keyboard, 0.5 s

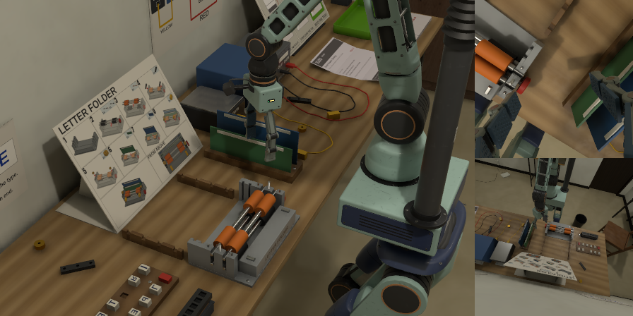R 56 995 1443, -1 100 0, -41 0 91, 98. Base. Camera 1150, 0 58 81, 100 0 0

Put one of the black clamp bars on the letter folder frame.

> d37 r12 w127 e38
